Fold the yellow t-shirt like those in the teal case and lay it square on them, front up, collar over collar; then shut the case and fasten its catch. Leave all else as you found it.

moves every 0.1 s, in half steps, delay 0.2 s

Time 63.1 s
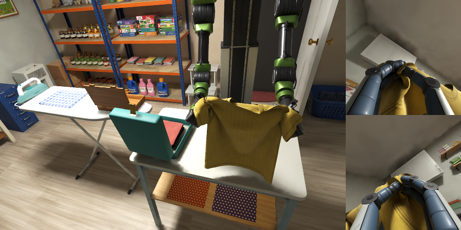C536 R517608414485429431406532488000t500490644i512503645m488503645e529642534 L582609389475430433430465563000t500504644i512492646m488493646e632633496

hold
hold
hold
hold
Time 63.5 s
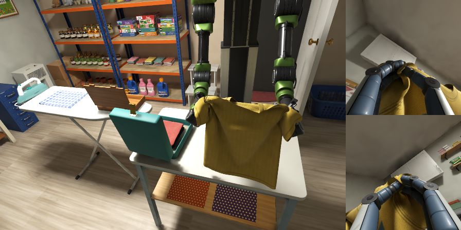C536 R517608414485429431406532488000t500490644i512503645m488503645e529642534 L582608389475430433430465563000t500504644i512492646m488492646e632633496

hold
hold
hold
hold
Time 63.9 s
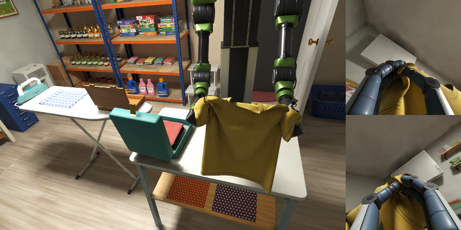C536 R517608414485429431406532488000t500490644i512503645m488503645e529642534 L582608389475430433430465563000t500504644i512492646m488492646e632633497

hold
hold
hold
hold
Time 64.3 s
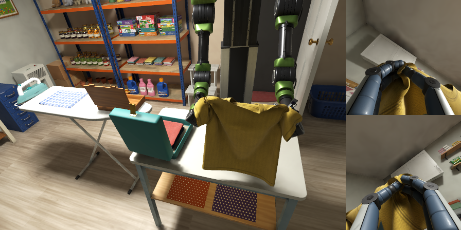C536 R517608414485429431406532488000t500490644i512503645m488503645e529642534 L582608389475430433430465563000t500504644i512492646m488492646e632633496

R503504510502500500500 L505504510502500500500
R505510516504500500500 L507510517
R508518523506500500500 L510516525504500498500
R508518525506500498500 L510516529506500498500
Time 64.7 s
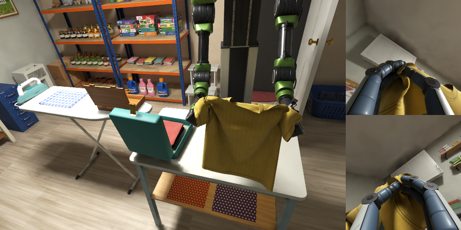C536 R517609415485430430406532488000t500490644i512503645m488503645e530643536 L583609390475430433430465562000t500504644i512492646m488492646e632634498

R510522527506500498500 L510520529506500498500
R510522527506500498500 L510520529506500498500
R510524529506500500500 L512524531506500498500
R510526531508500499500 L513526533508500497500
